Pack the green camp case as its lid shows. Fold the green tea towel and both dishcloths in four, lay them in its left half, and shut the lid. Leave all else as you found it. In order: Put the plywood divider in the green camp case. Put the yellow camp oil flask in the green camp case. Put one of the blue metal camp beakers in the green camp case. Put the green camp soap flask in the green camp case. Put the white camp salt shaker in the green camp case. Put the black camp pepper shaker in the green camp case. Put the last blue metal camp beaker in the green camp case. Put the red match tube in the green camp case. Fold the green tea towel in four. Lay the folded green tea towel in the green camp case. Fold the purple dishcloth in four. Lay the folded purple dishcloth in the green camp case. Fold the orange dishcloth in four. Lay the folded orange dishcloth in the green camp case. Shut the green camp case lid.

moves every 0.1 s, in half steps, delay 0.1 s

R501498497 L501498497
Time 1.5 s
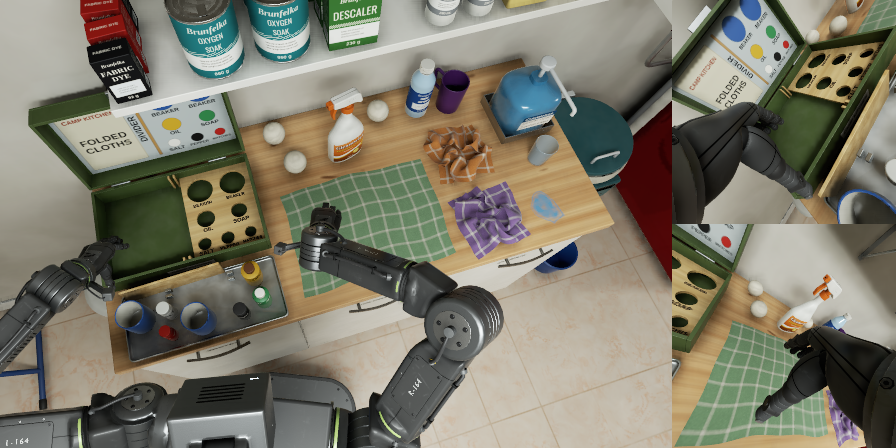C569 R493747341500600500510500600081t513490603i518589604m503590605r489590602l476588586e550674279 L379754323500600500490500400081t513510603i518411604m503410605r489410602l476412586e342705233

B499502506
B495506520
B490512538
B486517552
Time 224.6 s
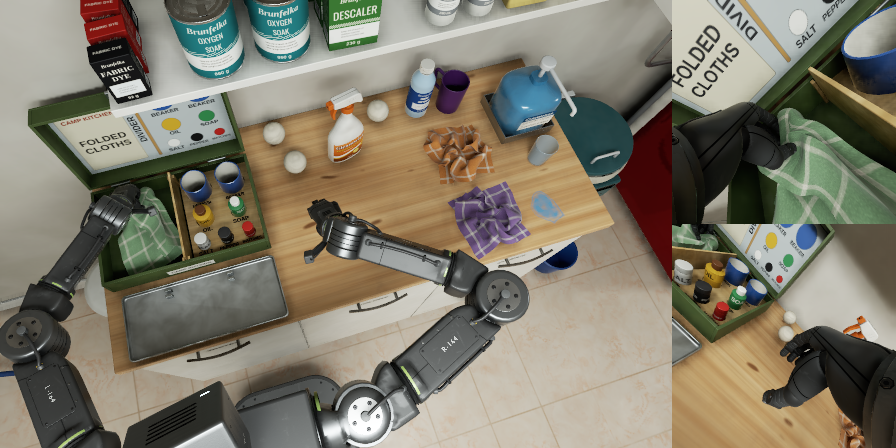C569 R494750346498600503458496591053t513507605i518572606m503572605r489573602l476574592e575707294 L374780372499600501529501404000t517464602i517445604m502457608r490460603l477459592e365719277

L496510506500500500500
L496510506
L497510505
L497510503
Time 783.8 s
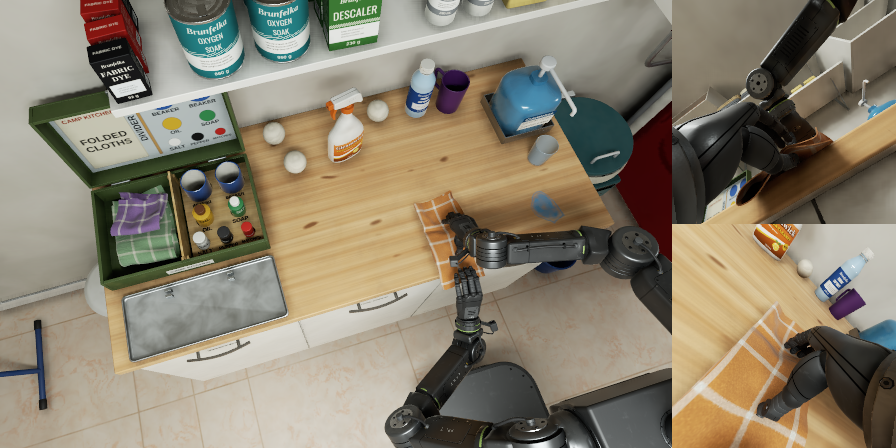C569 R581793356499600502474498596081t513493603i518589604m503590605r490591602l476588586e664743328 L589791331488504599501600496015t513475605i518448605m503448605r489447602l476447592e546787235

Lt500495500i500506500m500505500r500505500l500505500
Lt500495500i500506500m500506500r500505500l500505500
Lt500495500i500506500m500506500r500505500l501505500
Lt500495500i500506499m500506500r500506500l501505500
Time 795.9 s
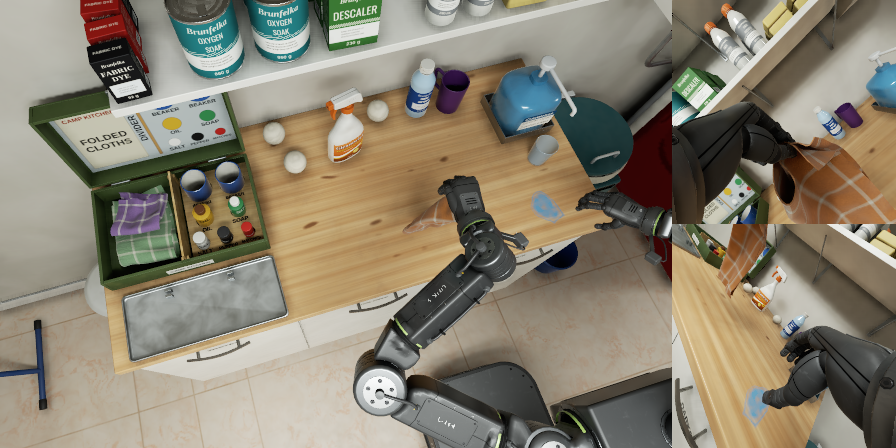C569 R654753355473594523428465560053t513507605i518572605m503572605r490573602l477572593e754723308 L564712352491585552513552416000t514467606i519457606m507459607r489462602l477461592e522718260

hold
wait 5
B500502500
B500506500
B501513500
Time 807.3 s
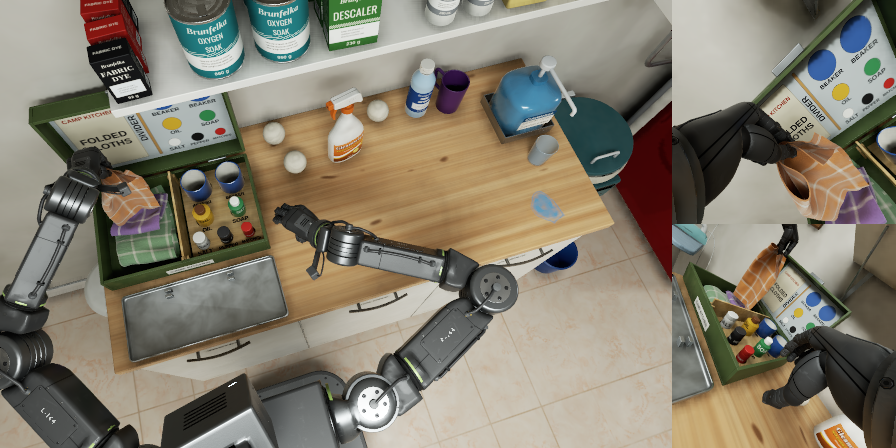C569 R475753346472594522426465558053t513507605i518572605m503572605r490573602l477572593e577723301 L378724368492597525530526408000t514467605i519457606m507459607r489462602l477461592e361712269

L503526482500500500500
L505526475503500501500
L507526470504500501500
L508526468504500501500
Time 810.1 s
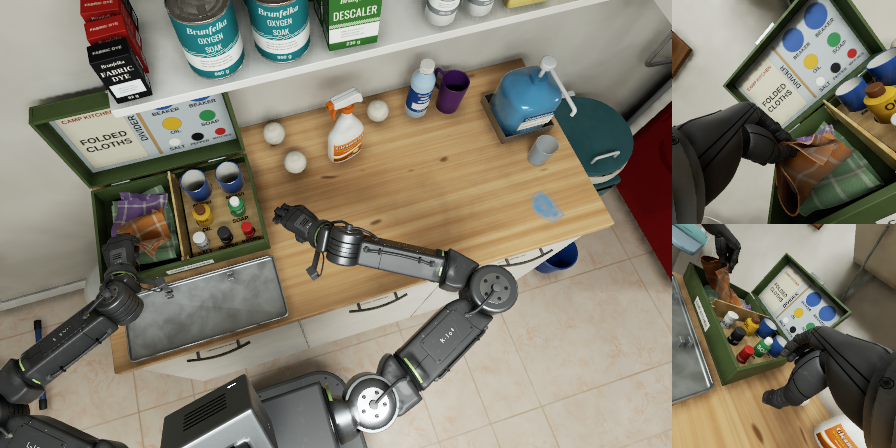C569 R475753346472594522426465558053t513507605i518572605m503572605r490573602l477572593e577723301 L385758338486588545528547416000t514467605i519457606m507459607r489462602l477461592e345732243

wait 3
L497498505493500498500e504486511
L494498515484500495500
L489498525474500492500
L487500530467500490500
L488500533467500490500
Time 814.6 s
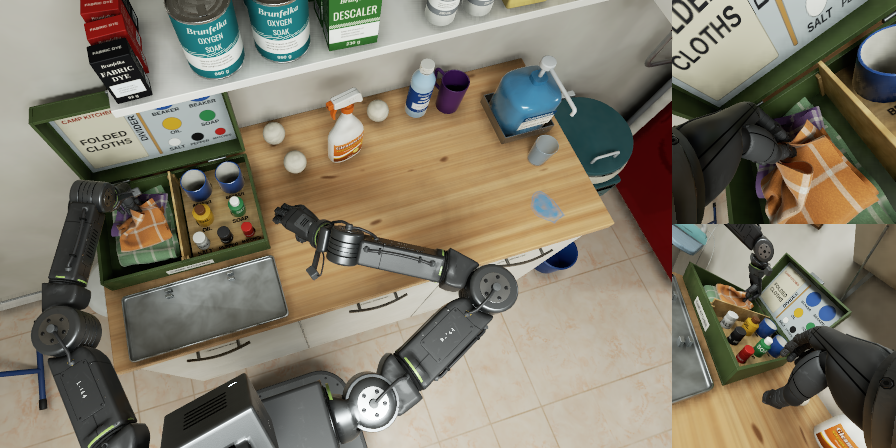C569 R475753346472594522426465558053t513507605i518572605m503572605r490573602l477572593e577723301 L374778369522595479536472411000t514466605i519456606m507459607r489462602l477461592e373729282

hold
hold
hold
L499498498
L498498501t501478490i498512495m497507495r500496500l499497501
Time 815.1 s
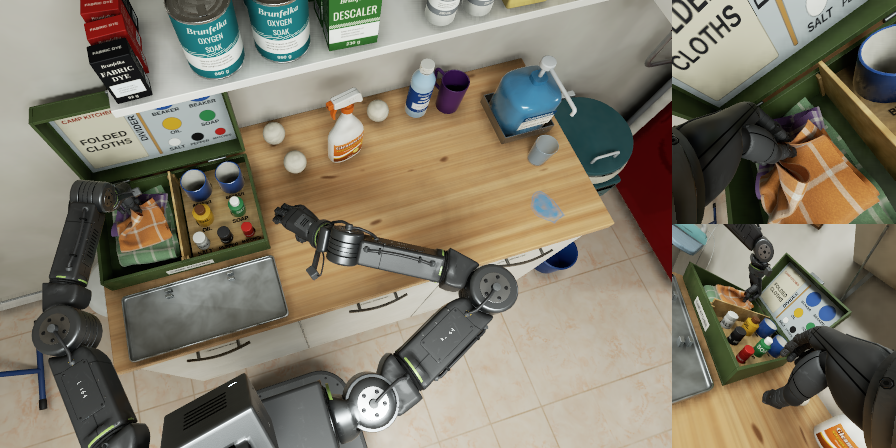C569 R475753346472594522426465558053t513507605i518572605m503572605r490573602l477572593e577723301 L374778369522595479536472411000t514466605i519456606m507459607r489462602l477461592e373729282

L497498503t500496497i499497500m496495498r499488501l498488501
L497496503t499513499i500486500m498485499r500482501l499480501
L495496504t499518500i498486499m499484499r500481500l501480499
L494494502t499519500i498485499m500486499
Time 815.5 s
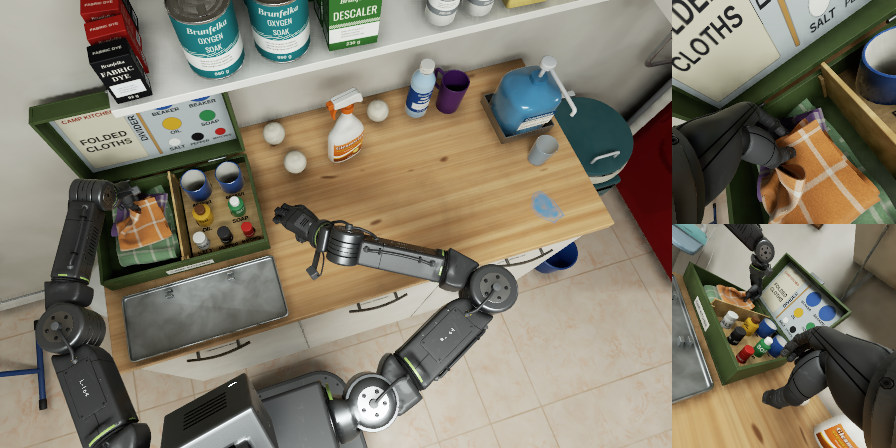C569 R475753346472594522426465558053t513507605i518572605m503572605r490573602l477572593e577723301 L373778370522595479536472411009t513470604i519449606m504449606r489448603l475446593e375729283

L492494502t500509500i499492499m500492499r501493499
L491494499t500502500
L491494497
L490494495
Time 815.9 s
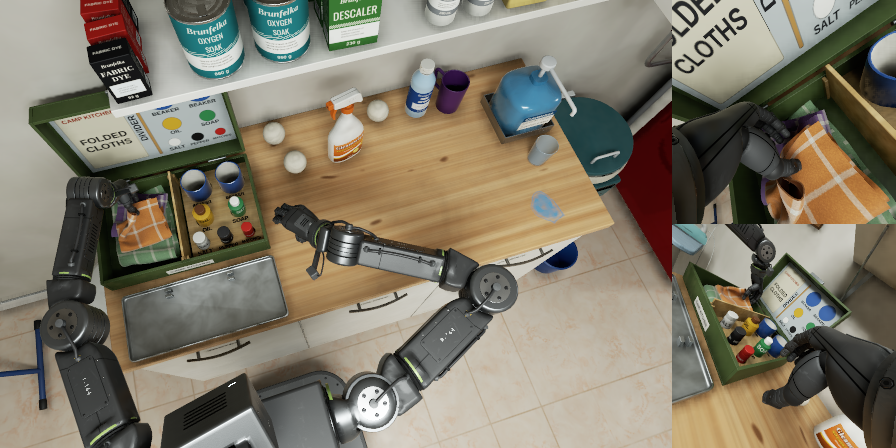C569 R475753346472594522426465558053t513507605i518572605m503572605r490573602l477572593e577723301 L372778371522595479536472411032t513483605i518438605m504439605r490438602l477437592e377729284

L490494495
L492496494
hold
hold
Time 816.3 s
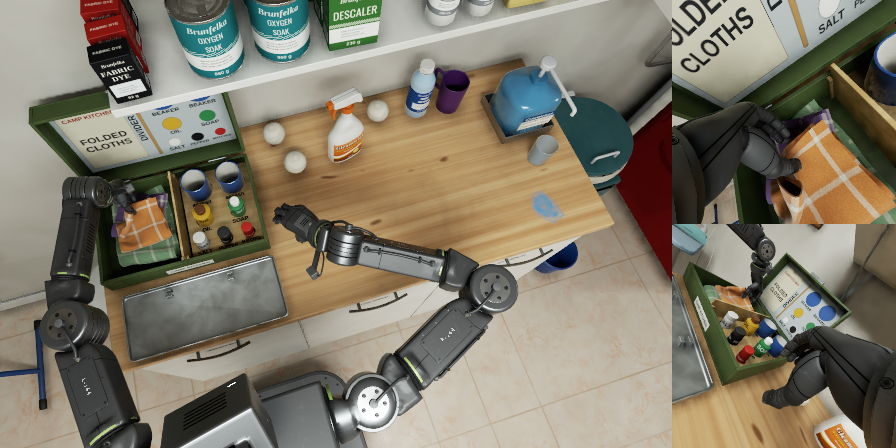C569 R475753346472594522426465558053t513507605i518572605m503572605r490573602l477572593e577723301 L370777371522595479536472411032t513483605i518438605m504438605r490438602l477437592e377729284

hold
hold
hold
L500498494
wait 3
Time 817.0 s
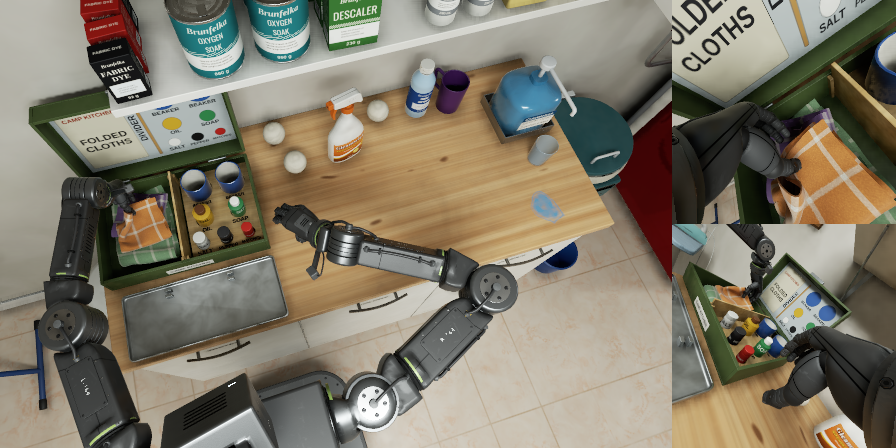C569 R475753346472594522426465558053t513507605i518572605m503572605r490573602l477572593e577723301 L370777371522595479536472411032t513483605i518438605m504438605r490438602l477437592e376729284

L508496498503502503500t500503500i500498500m500498500r500497500l500497500
L515494499504504507500t500508500i500492500m500492500r500492500l500491500
Re499502503 L522492503508506512500t500509500i500491500m500491500r500491500e492490496
L527490504509508514500
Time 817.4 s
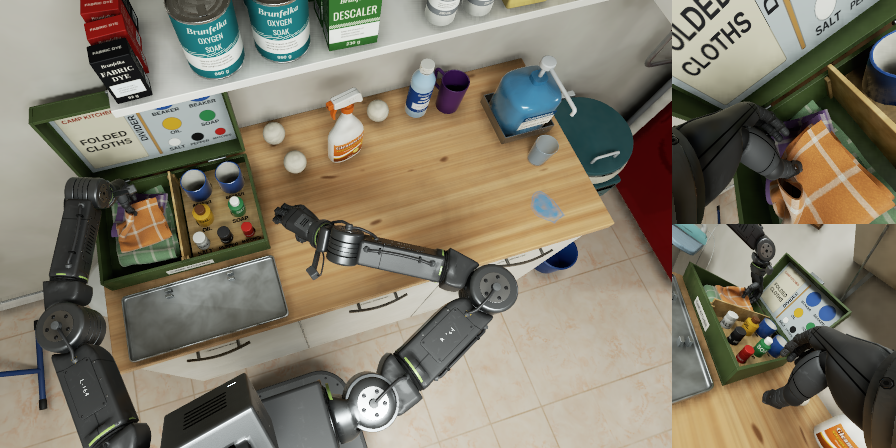C569 R475753346472594522426465558053t513507605i518572605m503572605r490573602l477572593e577723301 L371777371519596480536475410041t512487605i518434605m504434605r490433602l476431592e375728283

L530492501514510517500l500498500
L529494499519510519500
L527494493527508518500
L523496488533506517500
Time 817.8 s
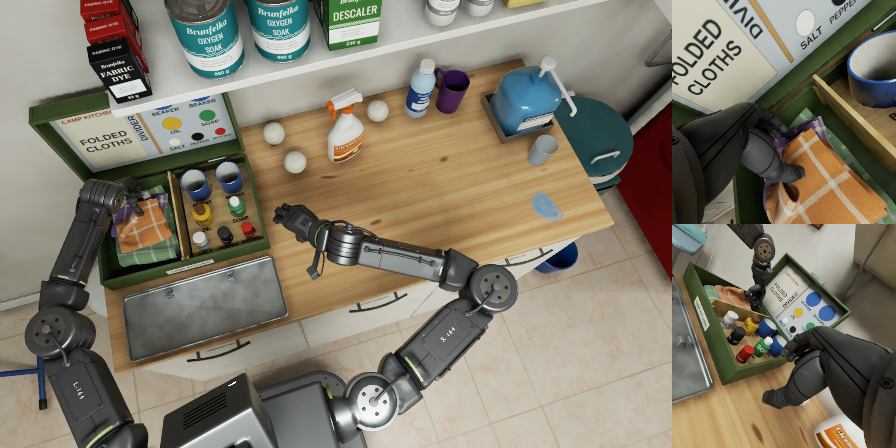C569 R475753346472594522426465558053t513507605i518572605m503572605r490573602l477572593e577723301 L376775372507599489533487406051t512492605i518429605m504429605r490429602l476427592e372727281

L519498481537506515500
L511500477536504513500e455502458
L499502477528504510500e462500462
Re497498503 L486502482521502506500
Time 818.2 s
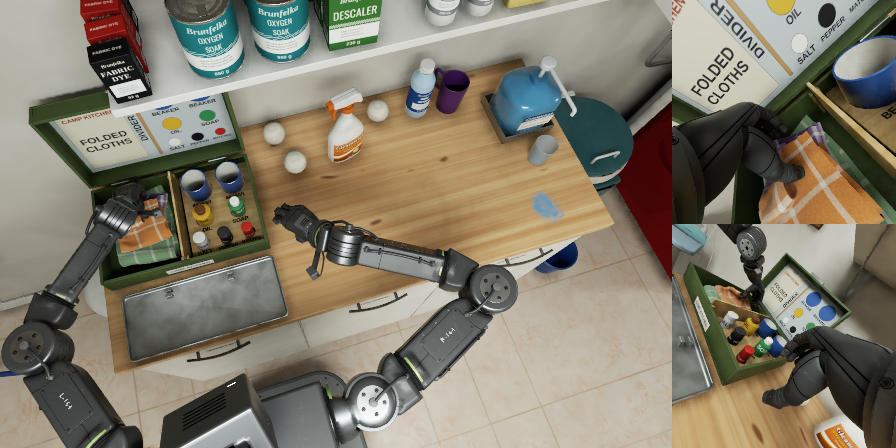C569 R475753346472594522426465558053t513507605i518572605m503572605r490573602l477572593e577723301 L378775370497599510530510405051t512492605i518429605m504429605r490429602l476427592e363727273

L477500487
L472500490
L470500491
L468498494
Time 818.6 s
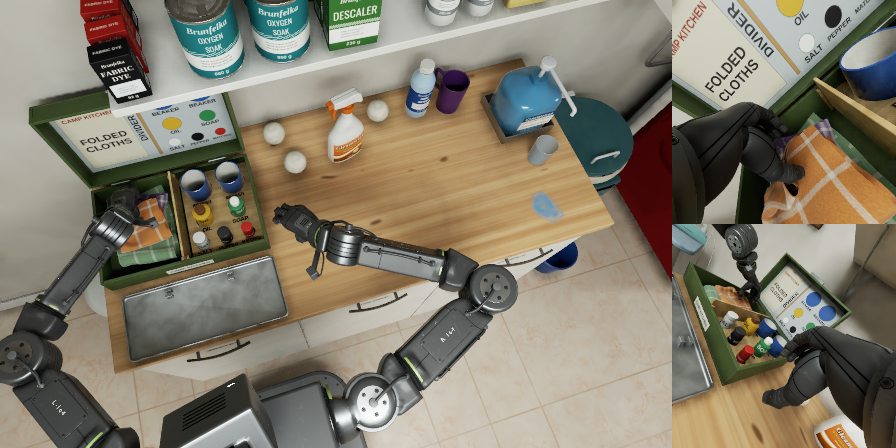C569 R475753346472594522426465558053t513507605i518572605m503572605r490573602l477572593e577723302 L374776369495599517529517406051t513492605i518429605m504429605r490429602l476427592e359726268

L468498494
L467498494
L469498495
L470496497
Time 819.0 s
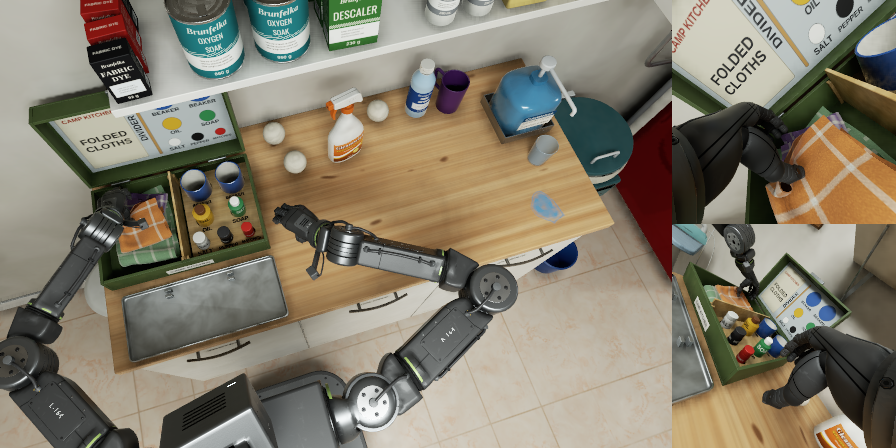C569 R475753346472594522426465558053t513507605i518572605m503572605r490573602l477572593e577723301 L369775368496599516529517406051t513492605i518429605m504429605r490429602l476427592e357727266

L472496499
L474496498
L480498498
L487498498
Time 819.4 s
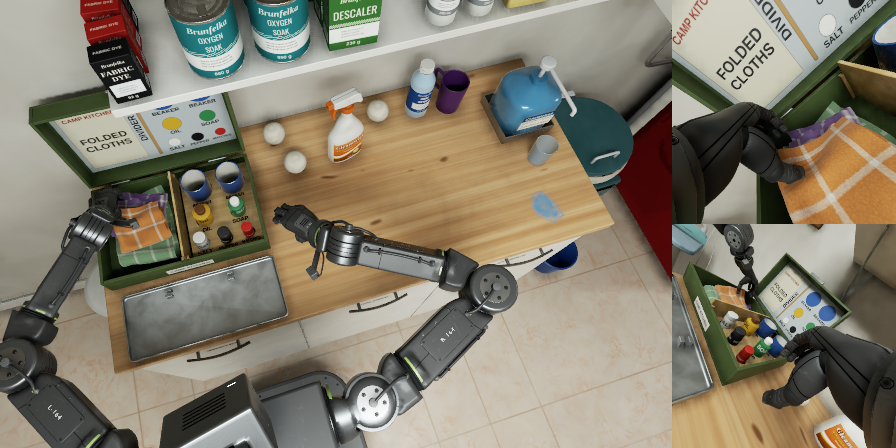C569 R475753346472594522426465558053t513507605i518572605m503572605r490573602l477572593e577723301 L364775368495599516529517406051t513492605i518429605m504429605r490429602l476427592e356727265

L493498498
hold
L499498496
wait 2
L500492500
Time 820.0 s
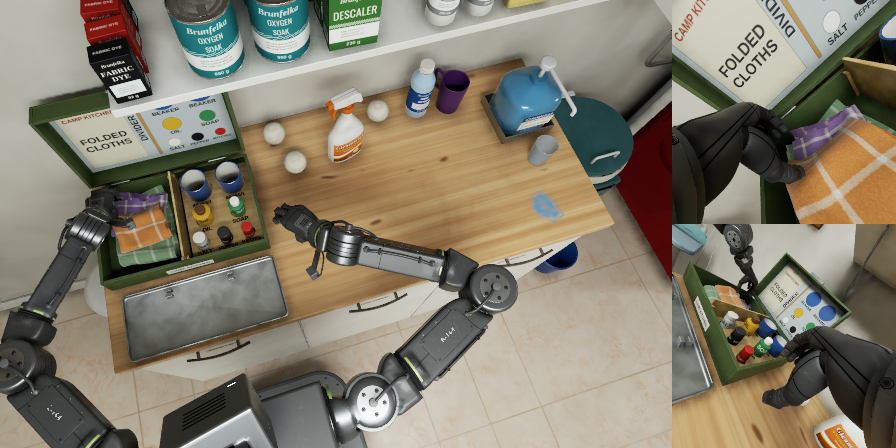C569 R475753346472594522426465558053t513507605i518572605m503572605r490573602l477572593e577723301 L362775368495599516529517406051t513492605i518429605m504429605r490429602l476427592e356727265

L500484500498500501500
L501476502
L503470501496500499500
L503470503
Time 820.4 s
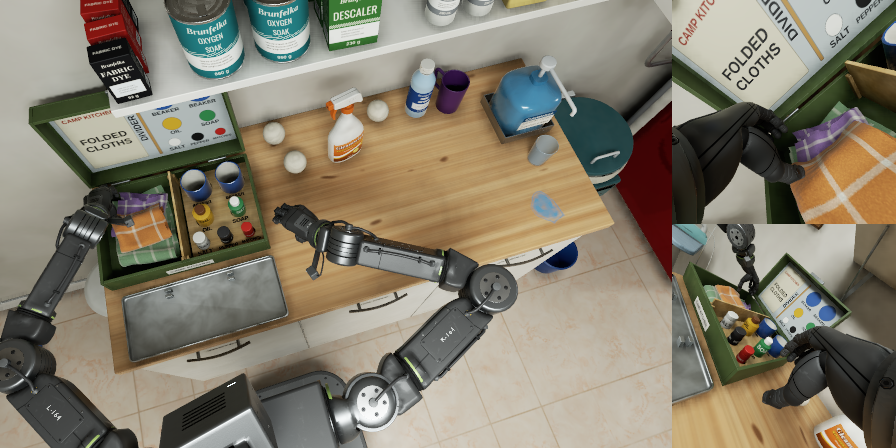C569 R475753346472594522426465558053t513507605i518572605m503572605r490573602l477572593e577723301 L362772368495599515529516406051t513492605i518429605m504429605r490429602l476427592e356726265

L506468504496500499500
L510458511496500499500
L516448516491500499500
L519442519491500497500
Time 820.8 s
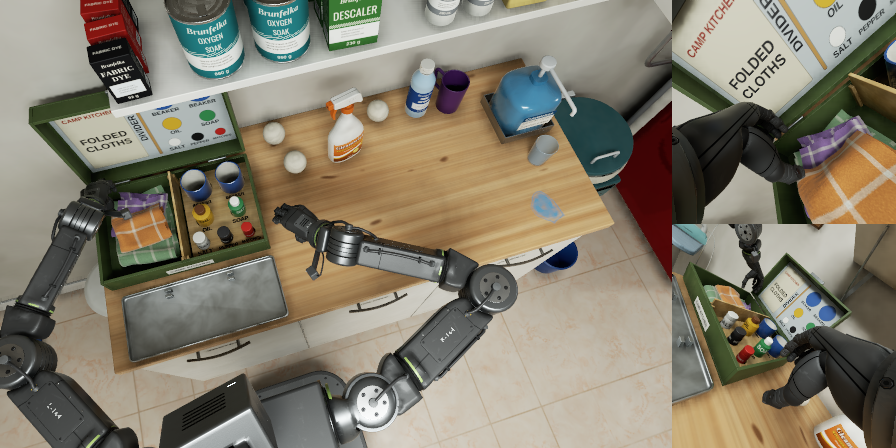C569 R475753346473594522426465558053t513507605i518572605m503572605r490573602l477572593e577723302 L363766370496599512529513405051t513492605i518429605m504429605r490429602l476427592e358723267

L521438518491500497500
L520442517491500497500
L520448515491500499500
L514460512493500498500
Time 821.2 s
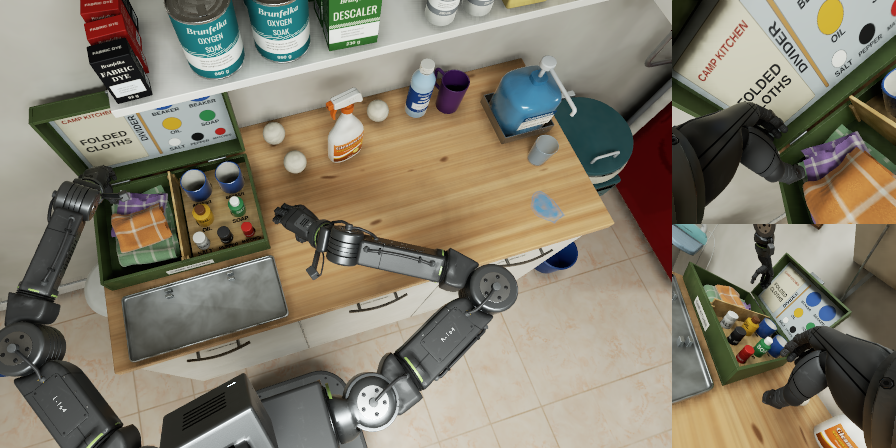C569 R475753346472594522426465558053t513507605i518572605m503572605r490573602l477572593e577723302 L367756373498600506529507405051t513492605i518429605m504429605r490429602l476427592e363719272

L511472507
L505482503
hold
hold
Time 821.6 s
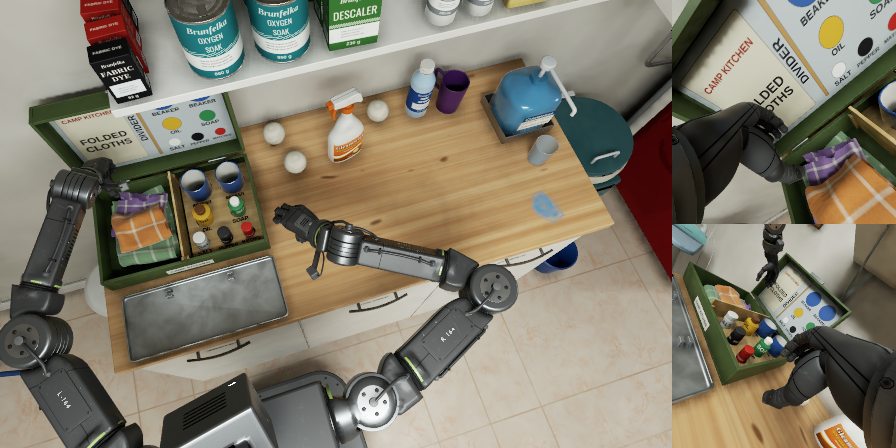C569 R475753346472594522426465558053t513507605i518572605m503572605r490573602l477572593e577723301 L368752375499600504529504405051t513492605i518429605m504429605r490429602l476427592e367716276

hold
L501500497
hold
hold
L499500498
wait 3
R499496498 L501496497
R499484498e499486503 L501484497e508482504
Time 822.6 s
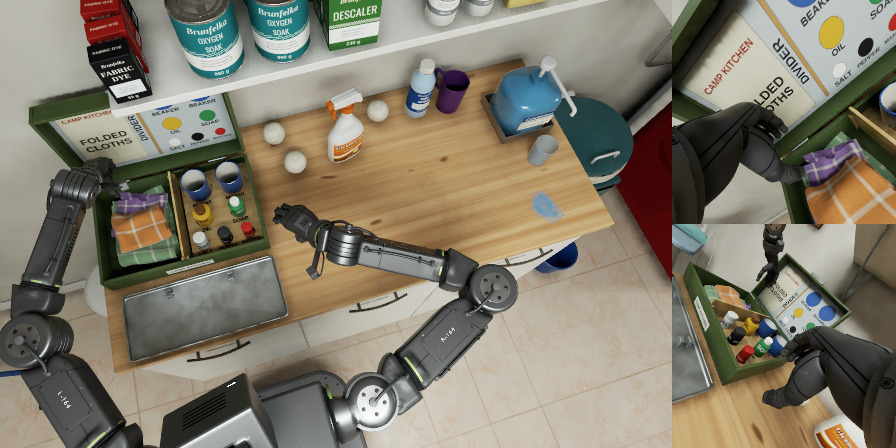C569 R475753346472594522426465558053t513507605i518572605m503572605r490573602l477572593e577723301 L368752375499600504529504405051t513492605i518429605m504429605r490429602l476427592e367716276

R499470498e499472503 L501468497e508468504
R501452496e499458503 L499452496e506458506
R501442496e499450503 L499440496e506450504
R501442496e499448503 L499444496e506450504
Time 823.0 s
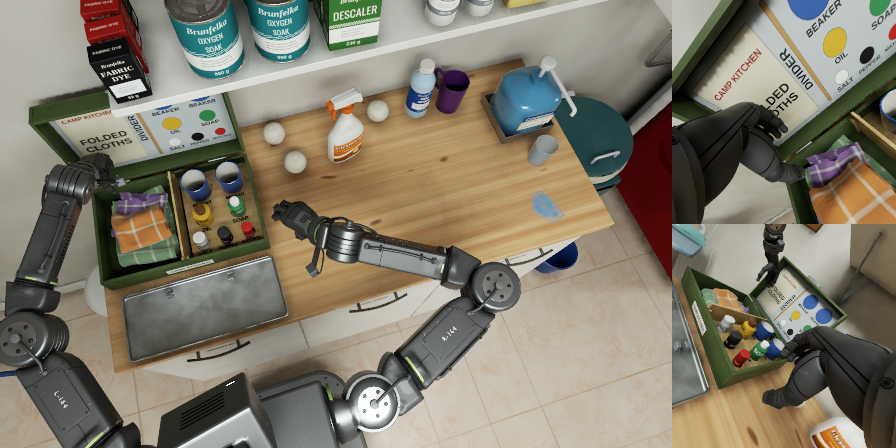C569 R475748346472594522426465558053t513507605i518572605m503572605r490573602l477572593e577719301 L369746375499600504529504405051t513492605i518429605m504429605r490429602l476427592e368712276

R499450498e497454503 L501450497e506454504
R499456498e497458503 L501458497e504460505
R499456498e497456503 L501456497e504458505
R499454498e499454503 L499454496e504456505
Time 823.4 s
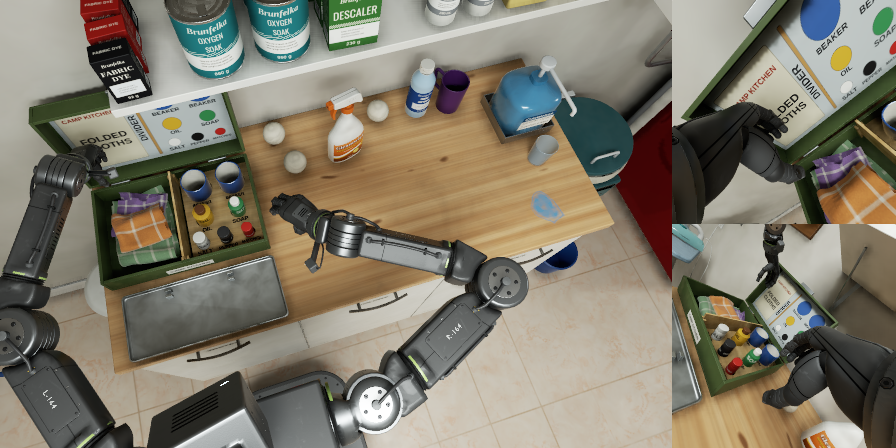C569 R475739346472594522426465558053t513507605i518572605m503572605r490573602l477572593e577711301 L369737375499600504529504405051t513492605i518429605m504429605r490429602l476427592e368703276

R499456498e499456503 L499454496e504458505
R501454497e499456503 L499452496e504456505
R501452496e499452503 L501452496e504452505
R499452498e499452503 L501452496e504454505
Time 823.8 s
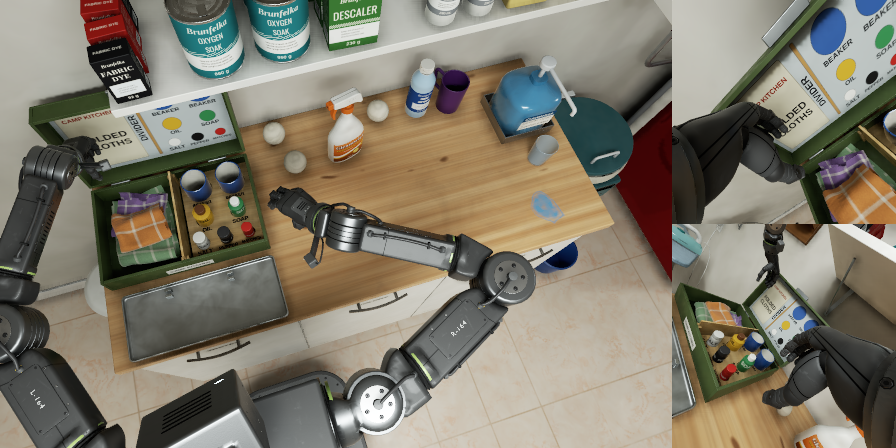C569 R475731346472594522426465558053t513507605i518572605m503572605r490573602l477572593e577703301 L369729375499600504529504405051t513492605i518429605m504429605r490429602l476427592e368695276

R499456498e497456503 L501456496e504458505
R499466498e497460503 L499466496e502466506
R499480496e499472504 L499480498e503472503
Le503486503
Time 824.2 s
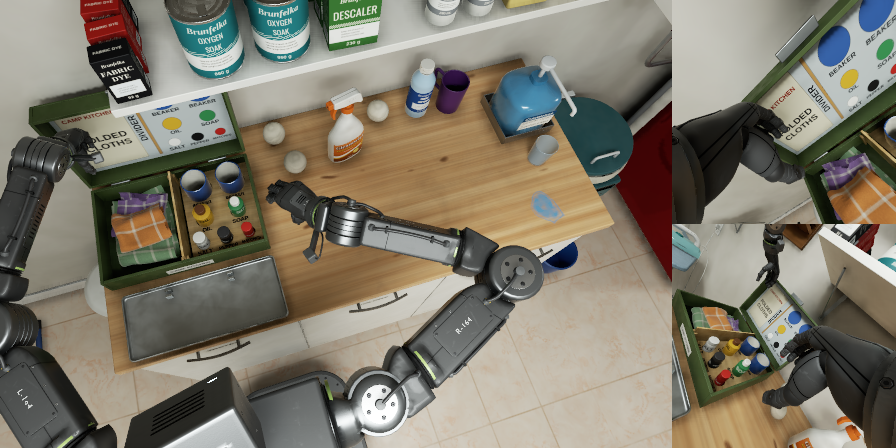C569 R475724346472594522426465558053t513507605i518572605m503572605r490573602l477572593e577695301 L369722375499600504529504405051t513492605i518429605m504429605r490429602l476427592e368687276

hold
hold
hold
hold
L508490499505502503500t500506500i500495500m500495500r500495500l501498500
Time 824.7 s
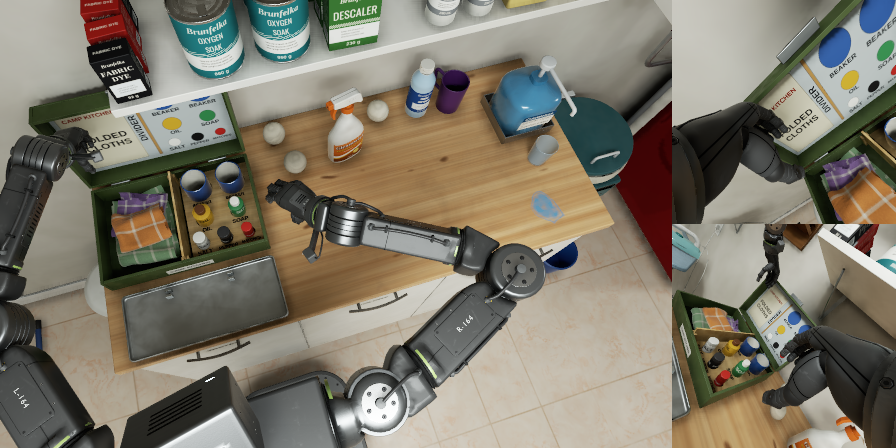C569 R475723346472594522426465558053t513507605i518572605m503572605r490573602l477572593e577693301 L369722376499600504529504405051t513492605i518429605m504429605r490429602l476427592e367685276

L518482505511504503500t500511500i500489500m500489500r500489500l501493498
L531472511520508504500t500515499i500485500m500484500r500484500l501489496
R501498497 L539466517527510506500t500513498m500486500r500489500l500490495
L542464520530510507500i500493499r500493500l499491496
